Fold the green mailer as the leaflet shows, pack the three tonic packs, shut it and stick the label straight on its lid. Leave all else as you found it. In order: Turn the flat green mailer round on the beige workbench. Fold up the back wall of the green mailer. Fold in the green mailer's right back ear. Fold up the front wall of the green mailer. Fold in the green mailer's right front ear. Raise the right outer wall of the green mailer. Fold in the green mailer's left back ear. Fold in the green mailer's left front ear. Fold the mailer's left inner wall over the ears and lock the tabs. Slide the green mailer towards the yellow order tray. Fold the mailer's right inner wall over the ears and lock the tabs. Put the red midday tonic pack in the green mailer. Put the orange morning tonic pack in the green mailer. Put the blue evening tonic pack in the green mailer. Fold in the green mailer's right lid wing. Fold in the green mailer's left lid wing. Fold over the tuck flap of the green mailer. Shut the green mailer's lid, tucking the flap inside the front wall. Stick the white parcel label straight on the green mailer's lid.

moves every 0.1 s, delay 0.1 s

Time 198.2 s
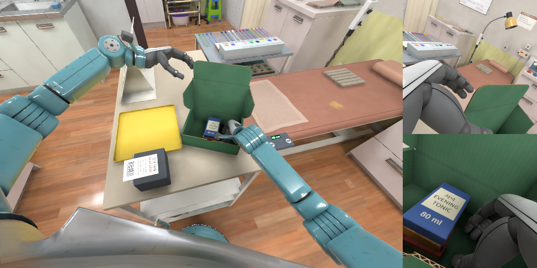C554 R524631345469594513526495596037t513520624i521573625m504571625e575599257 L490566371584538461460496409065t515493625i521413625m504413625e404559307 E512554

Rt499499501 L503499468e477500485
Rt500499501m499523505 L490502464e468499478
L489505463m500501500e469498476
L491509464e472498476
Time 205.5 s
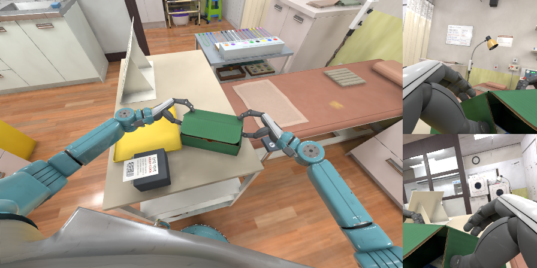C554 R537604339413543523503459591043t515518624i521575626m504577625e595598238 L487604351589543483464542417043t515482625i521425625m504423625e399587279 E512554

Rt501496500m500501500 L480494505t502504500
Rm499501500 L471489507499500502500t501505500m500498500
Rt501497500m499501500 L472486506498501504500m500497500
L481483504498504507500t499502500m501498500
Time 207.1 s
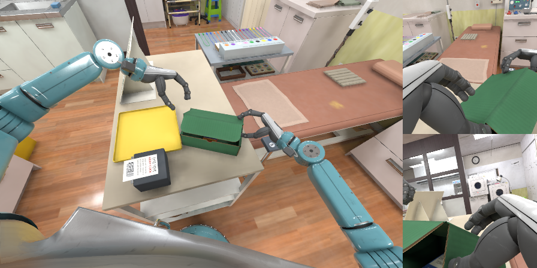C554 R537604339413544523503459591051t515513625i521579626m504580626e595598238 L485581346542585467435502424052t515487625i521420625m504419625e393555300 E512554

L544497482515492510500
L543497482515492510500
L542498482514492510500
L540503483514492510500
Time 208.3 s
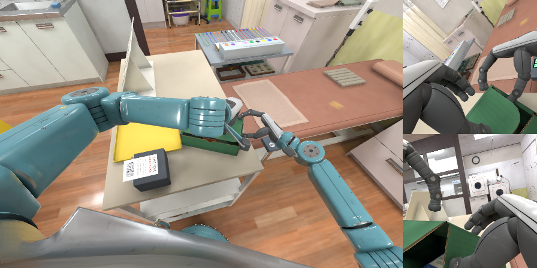C554 R537604339413544523503459591050t515514624i521579626m504580625e595598238 L522591330510597521453523415052t515487625i521420625m504419625e435562315 E512554

R520491502 L500508501
R528490507501498498500 L500506502501500500500
R526497515502495494500m500501501 L500505502
R522506523504493491500t500499500m500502501 L500505502501500499500
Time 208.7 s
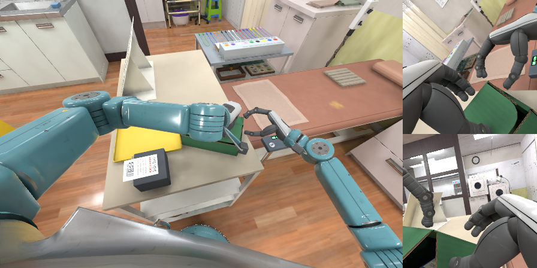C554 R545602341413545521500458591048t515515624i521579626m504577625e598595241 L522594331510597522453524415052t515487625i521420625m504419625e434563315 E512554

R519512528505491489500 L500505502
R514517530505490488500 L500505502501500500500
R509522531505489487500 L500505502502500500500
R502527529505490487500 L501505501t500500499
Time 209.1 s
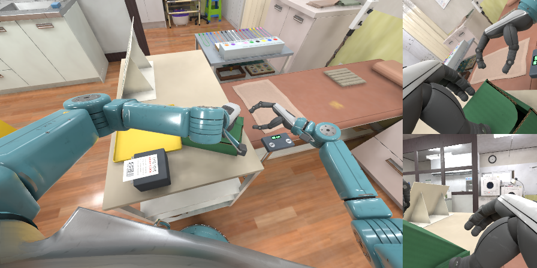C554 R552608353419557514481453586050t515514624i521579626m504579625e593589259 L522596331510597523453525415052t515487625i521420625m504419625e434564314 E512554

R495531525504491488500 L500505502
R488531516503494490500 L500504503501500499500
R483525506501497494500 L500504503t500498500
R485518497 L501505502501500500500
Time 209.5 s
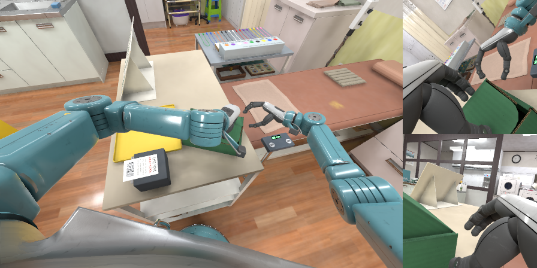C554 R549620361427568508464452580050t515514624i521579626m504579625e584583272 L523597332511596525453527416054t516489624i521419625m504419625e434565313 E512554

R490510490500500499500 L501505502t499497500
R495504489 L502506505502501500500
L502507509t499496500
L502507512503500499500t499495500
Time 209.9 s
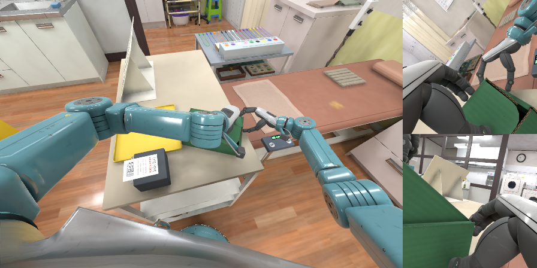C554 R545623358428569508463453580051t515514624i520581626m504579625e584587268 L523600334511596527453529417055t515489624i521419625m504419625e433566313 E512554

L503506514503500499500i500501500
L503504515503500499500i500502500m500501500
Ri501498500 L503501516504500499500t500491500i500504500m500502500e501497502
Ri501497500 L503500513504500499500t500497500i501500500m499500500e501496502
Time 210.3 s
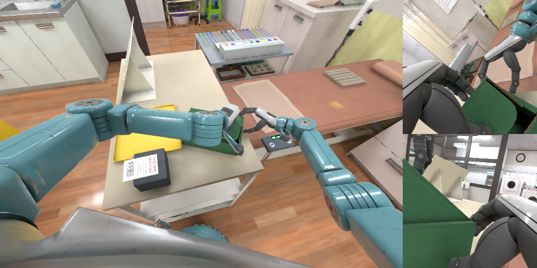C554 R545623358428569508463453580051t515514624i520581626m504579625e584587268 L524601339512595530453532418054t515489624i521420625m504420625e434566313 E512554

Li500499500m500499500
Ri501497499 L500503501t499498500m500499500
Ri501497499 L499507495
Ri501497499 L498510492
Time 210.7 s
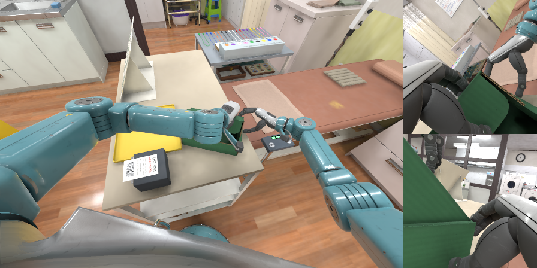C554 R545623358428569508463453580050t515514624i521580625m504579625e584587268 L525602341513594532453534418054t515488624i521419625m504420625e433566313 E512554

Ri501497500 L498513492
L499514493t499496500
L499514493501500500500t499495500i500503500
L499511494i500504500
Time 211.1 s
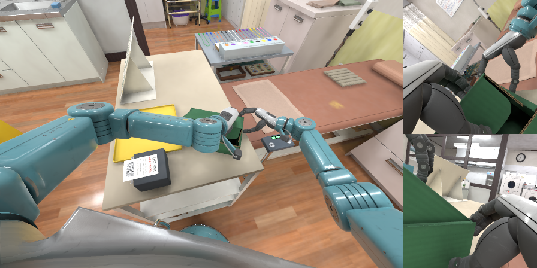C554 R545624358428569508463453580050t515514624i521579625m504579625e584587268 L524606338513593533454535419056t515489624i521417625m504419625e433570311 E512554

Lt499494500
Lt499493500m500502500
L500502499i501505500
hold
R502500501t500505500i500499500m500495500 L497501500497501501500t499501500i501497500m500495499
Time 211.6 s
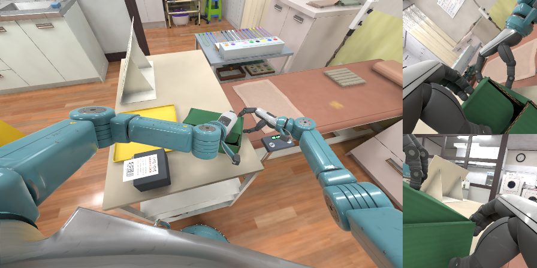C554 R545623358428569508463453580050t515514624i521579625m504579625e584587268 L524608337513593534454536419056t515489625i521417625m504418625e433571311 E512554

R505499503i500500501 L492499501493502502500t499508500i501490500m500487499
R508497505t500505500m500495500 L490497500489502503500t499514500i500486500m500483499
R508496505t500504500i500501500m500496500 L492498499488501503500t499513500i500487500m500490501
R508495504501499498500t500504500m500497500 L497500497489500503500t500508500
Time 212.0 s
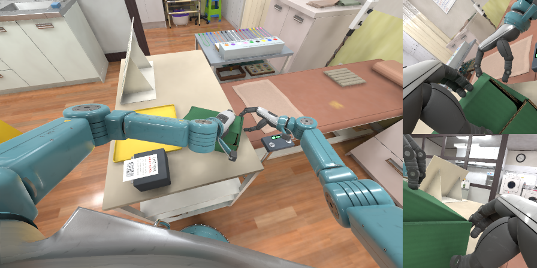C554 R547623359428569508463453580043t515519624i521579626m504574625e585584270 L521607336511597524452526416078t514498625i522405625m504404625e430568312 E512554

R507492501502496494500t499500500i500498500m500499500 L499501497491500503500t501502500i499500500e502493504
R507490499502494491500t500503499i500494499m500499499 L499504495493500502500m500502500
R506488499502493491500t500501500i500498500m500499500 L498510493495500501500i499505500
R506488499502493491500t500502500i500495500 L497513493
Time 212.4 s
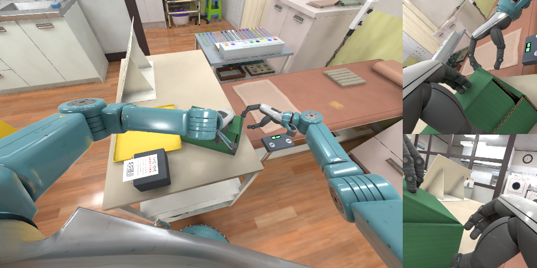C554 R551619359434575506454454576037t515522624i521576625m504571625e587581272 L520608334508599513451515414086t515503625i521401625m504401625e430566312 E512554

R506488499502493490500i500496500 L497514493i500504500m501504499
R506489499503494490500t500499500i500498500 L497515494
R505488499503494491500t500507499i500497499m500498499 L498515495m501505500
R505488498502493491500t500500501i500499500m501500500 L498513496
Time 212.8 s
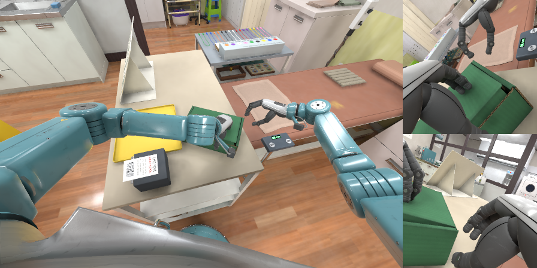C554 R553615359445583503441459570035t515522624i521573625m504571625e591577273 L519613332508599512451514414084t515503625i521405625m504403624e429569311 E512554

R506488498502493490500t500504500i500497500m500499500e509487504 Li500499500m500504501
R506488499503493490500t500497500i500500501m500501500e509487504 L498496500
R506489499503494491500t500498500 L495484501m499504501
R504489498502494491500m500501500 L488473505499501500500m499501500e487483506
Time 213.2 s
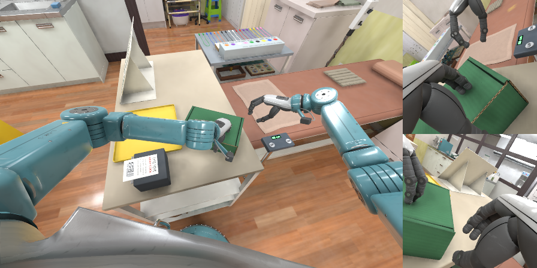C554 R557609358458591501428466561032t515524624i521571626m504570625e594573275 L517612331508599511451514414082t515503625i521405625m504406625e428569311 E512554

R502490496502493491500 L477471509500501499500m500498500e474479504
R499491494502493491500 L466473512500502498500e462479498
R495493493503493490500 L459475515500502498500m500498500e454479493
R493494491503493490500 L454477517501502498500e450478487
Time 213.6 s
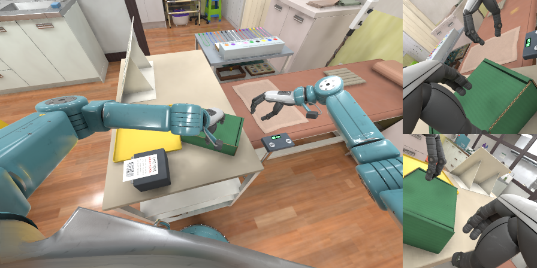C554 R557606356470595501420474553034t515523624i521571626m504571625e596570275 L507602335510599511450515415083t515503625i521405625m504405625e413560310 E512554

R492496490502494491500 L453479517501502498500e450478482
R492495490502494491500 L452481518500502498500e451479477
R491495490503493491500 L452483518500502498500e455478474
R491495490503493491500 L451483519500502497500
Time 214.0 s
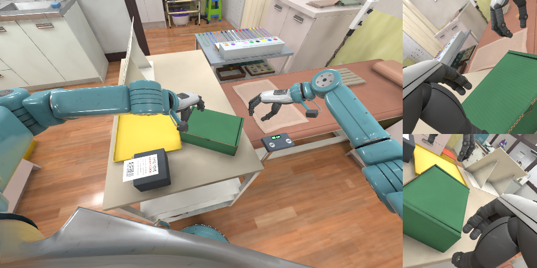C554 R554604352483599503412484544034t515523624i521571626m504571625e598569274 L487593343514598512448517417083t515503625i521405625m504404625e393551301 E512554

R491495490502494490500 L451484519500502497500
R491495490502494490500 L451484519501502498500
R491496490502493491500 L451484519501502498500
R493497492502494493500 L462488514500502498500
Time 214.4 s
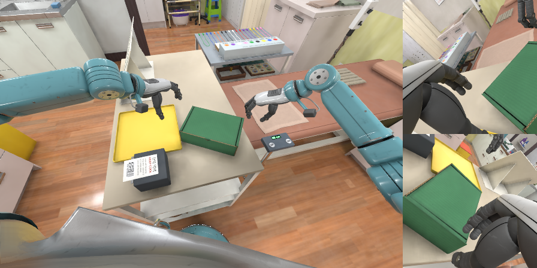C554 R551602348497600506407495535034t515523624i521571626m504571625e599568274 L466586350518598512446520419083t515503625i521405625m504404625e379543288 E512554

L481494507500501499500
hold
hold
hold
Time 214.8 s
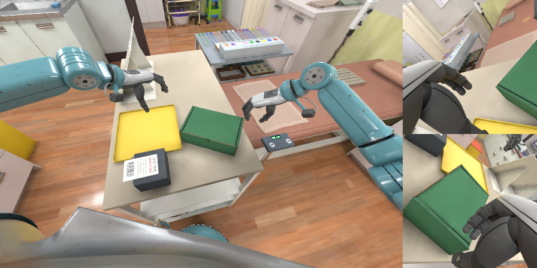C554 R550602347502600507405499532034t515523624i521571626m504571625e599567274 L459584353519597512445521419083t515503625i521405625m504404625e377541285 E512554

L500500500
hold
L500501501
L499503501501500499500
L498507502502501497500
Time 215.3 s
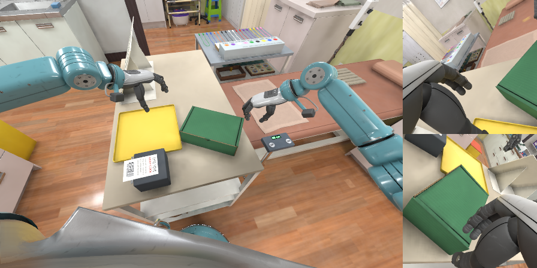C554 R550602347501600507405499532034t515523624i521571626m504571625e599567275 L459584353519597512445521419083t515503625i521405625m504404625e377542285 E512554

L497510503503501496500
L496513504504501495500
L495515504505502494500
L492517503506502493500
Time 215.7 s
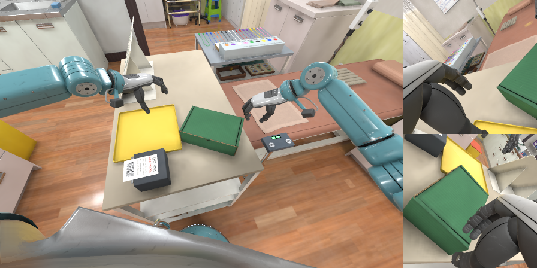C554 R550602347501600507405499532034t515523624i521571626m504571625e599567275 L458589355526595517445528421083t515503625i521405625m504404625e375543282 E512554

L489520502507502492500
L486522499508503492500
L483522496510504493500
L481522491511505493500
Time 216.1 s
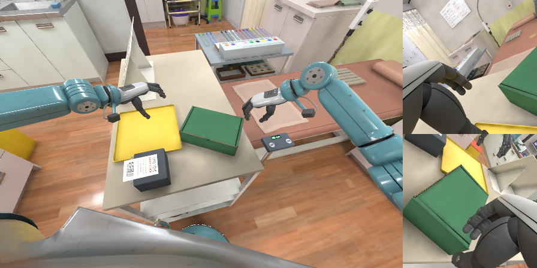C554 R550602347501600507405499532034t515523624i521571626m504571625e599567275 L453597356537589525446543428083t515503625i521405625m504404625e373544277 E512554

L479522485511505493500
L477521479511506494500
L476518474511507494500
L475515468511509494500
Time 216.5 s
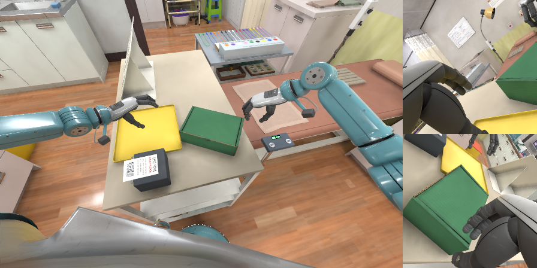C554 R550602347501600507405499532034t515523624i521571626m504571625e599567275 L443606347549579537445561443083t515503625i521405625m504404625e370544270 E512554

L475513462511510494500
L476509458510510494500
L476505455508511493500
L476501453507511493500
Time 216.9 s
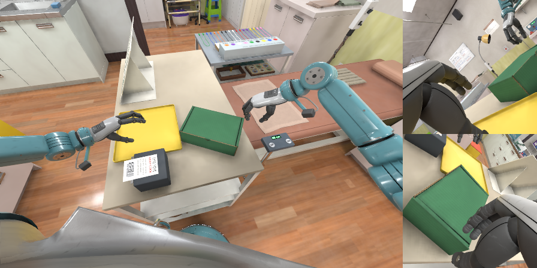C554 R550602347501600507405499532034t515523624i521571626m504571625e599567275 L433610330561569540444573461083t515503625i521405625m504404625e368541265 E512554

L477497453507512493500
L479494454506511493500
Re500500501 L480492457504511493500e499490498
L482490461503510493500
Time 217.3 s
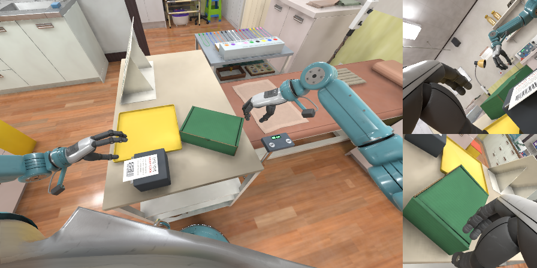C554 R550602347501600507405499532034t515523624i521571626m504571625e599567275 L425608313571560536446580474083t515503625i521405625m504404625e367536262 E512554

L483489463502509493500
L486489469501508494500
L489491477501506495500
L492493483500504496500
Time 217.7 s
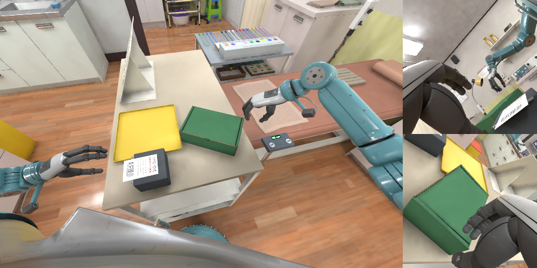C554 R550602347501600507405499532034t515523624i521571626m504571625e599567275 L419603298580553529450585483083t515503625i521405625m504404625e367533262 E512554

L495495490500503498500
L498498495
hold
L500500500
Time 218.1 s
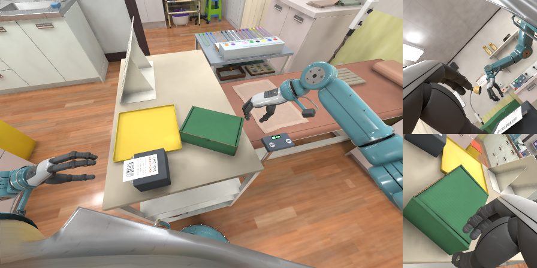C554 R550602347501600507405499532034t515523624i521571626m504571625e599567275 L417601294582550526452586485083t515503625i521405625m504404625e367532261 E512554

hold
Lt500502499i500502500m500501500
L506508501500496500500t500497499i500506500m500505500
L516520503500490499500
L524528504500486499500t500495500i500506500m500505500
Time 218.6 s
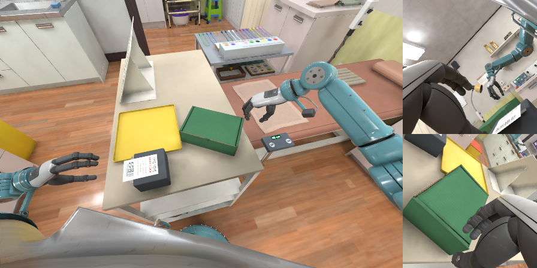C554 R550602347501600507405499532034t515523624i521571626m504571625e599567275 L420605295581550531454587482077t515501624i521409625m504408625e367536262 E512554

L526530505500484500500t500494500i500506500m500505500
L524525505500487500500t500494500i500506500m500505500
L523516505500491500500t500494500i500506500m500505500
L522507505t500494500i500506500m500505500
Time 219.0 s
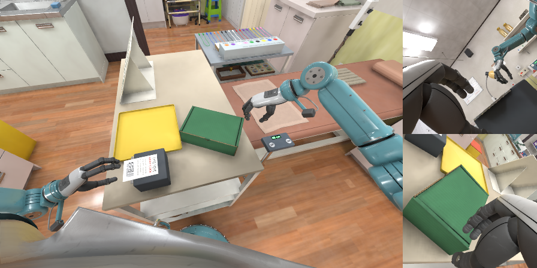C554 R550602347501600507405499532034t515523624i521571626m504571625e599567275 L430615298574549546458587474064t515494624i521416625m504414625e368546261 E512554

L521501505t500494500i500505500m500505500
L515499504t500495500i500505500m500505500
L507499502t500495500i500505500m500505500
Lt500495500i500505500m500505500
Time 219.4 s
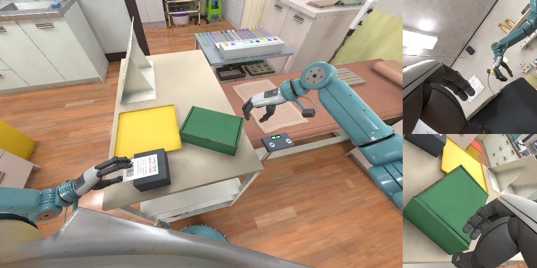C554 R550602347501600507405499532034t515523624i521571626m504571625e599567275 L436616300573550547458587473052t515488624i521423625m504419625e368548262 E512554

L500500500t500496500i500504500m500505500
Lt500496500i500504500m500505500
Lt500496500i500504500m500505500
Lt500496500i500504500m500505500
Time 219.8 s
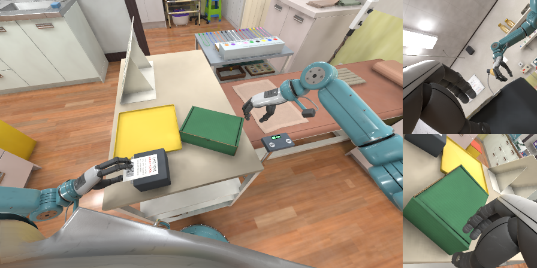C554 R550602347501600507405499532034t515523624i521571626m504571625e599567275 L436616300573550546458587473042t515483624i521428625m504426625e368548262 E512554

Lt500496500i500504500m500505500
Lt500496500i500504500m500505500
Lt500496500i500504500m500505500
Lt500496500i500504500m500505500
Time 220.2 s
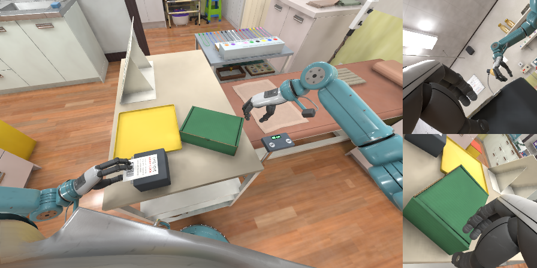C554 R550602347501600507405499532034t515523624i521571626m504571625e599567275 L436616300573550546458587473032t515479624i521433625m504432625e368548262 E512554

Lt500496500i500504500m500505500
Lt500496500i500504500m500505500
Lt500496500i500504500m500505500
Lt500496500i500504500m500505500
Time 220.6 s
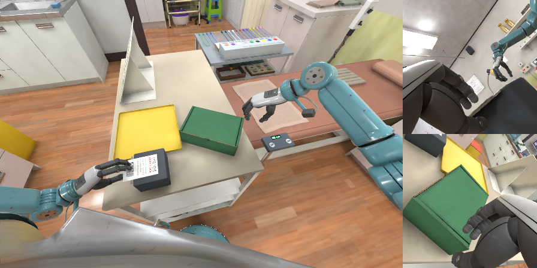C554 R550602347501600507405499532034t515523624i521571626m504571625e599567275 L436616300573550546458587473022t516474624i521437625m504438625e368548262 E512554

Lt500495500i500504500m500505500
Lt500495500i500504500m500505500
Lt499495500i500505500m500505500
Lt499495500i500505500m500505500
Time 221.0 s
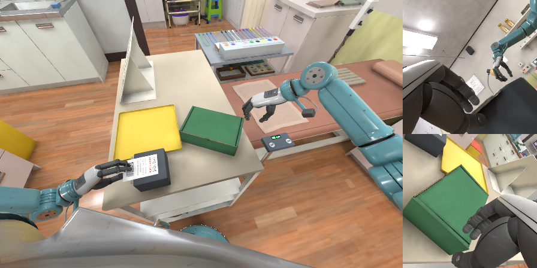C554 R550602347501600507405499532034t515523624i521571626m504571625e599567275 L436616300573550546458587473011t516469624i521442625m504444625e368548262 E512554

Lt500495500i500505500m500505500
Lt500495500i500505500m500504500
Lt500495500i500505500m500501500
Lt500499500i500503500m500502499
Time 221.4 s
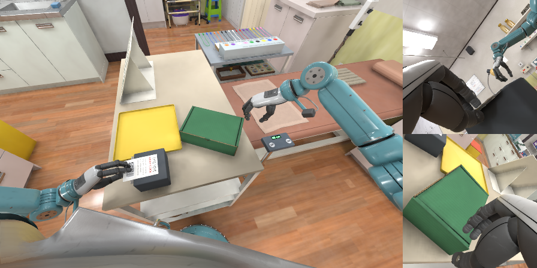C554 R550602347501600507405499532034t515523624i521571626m504571625e599567275 L436615300573549546458587473003t515465625i521447626m504447626e368548262 E512554

Lt501495498i500503498m500504498
Lt501490496i500506496m500506497
Lt501487495i499508496
Lt501489496m500506497
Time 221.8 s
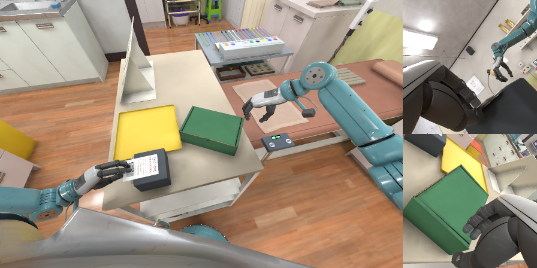C554 R550602347501600507405499532034t515523624i521571626m504571625e599567275 L437615300574549547459587474000t515462623i521448625m504447626e368548262 E512554

Lm501507497
Lt501491497i500507497
hold
hold
L498500500
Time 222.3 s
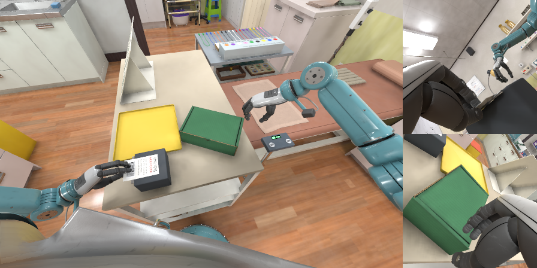C554 R550602347501600507405499532034t515523624i521571626m504571625e599567275 L437615300574549547459587474000t516461623i521449625m505447626e368548262 E512554

L498494500500499498500
L498486500501499495500
L497478499501500493500
L497474499502500492500
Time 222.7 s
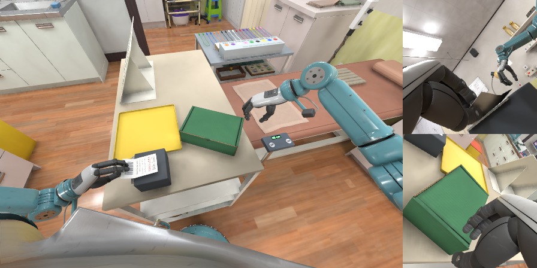C554 R550602347501600507405499532034t515523624i521571626m504571625e600567275 L436610300576544548464590474000t516461623i521450624m505450625e368546262 E512554

L497472499503500490500
L498472500503500490500
L503475502502497491500
L510479506502493493500
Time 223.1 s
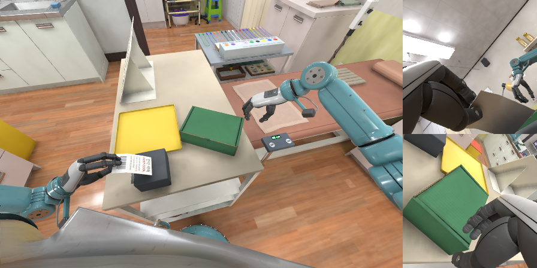C554 R550602347501600507405499532034t515523624i521571626m504571625e599567275 L436598300580532550477595477000t516461623i521450624m505450625e367542262 E512554

L521485511502488495500
L529490515502485498500
L533493517501483499500
L534493517501482499500
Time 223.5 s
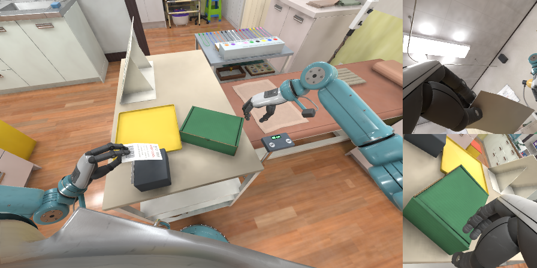C554 R550602347501600507405499532034t515523624i521571626m504571625e599567275 L446593306570527567486596476000t516461623i521450624m505450625e368547262 E512554

L535493518501481499500
L535493518501481499500
L535494516501481499500
L536496514501482499500e527556495
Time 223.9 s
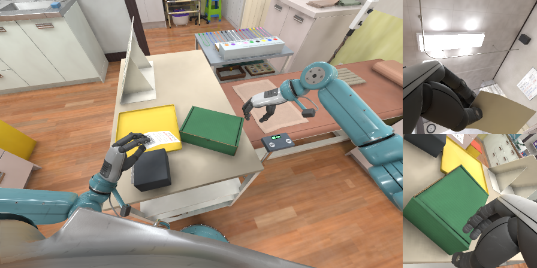C554 R550602347501600507405499532034t515523624i521571626m504571625e599567275 L461590314549525584495597475000t516461623i521450624m505450625e374565262 E512554

L538498512501482500500
L540500510500481500500
L541501508501481499500
L541502508501482499500
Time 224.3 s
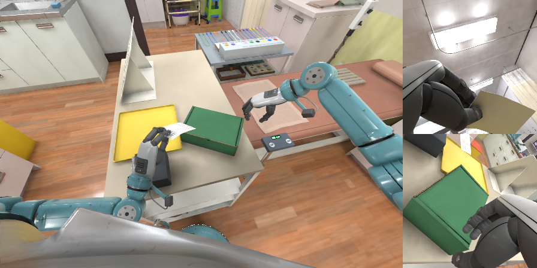C554 R550602347501600507405499532034t515523624i521571626m504571625e599567275 L476590320525523594503597475000t516461623i521450624m505450625e393591259 E512554

L541502509501484499500
L542503510501486499500e566532502
L544506513501490500500e561521507
L546509517501495500500e555513511
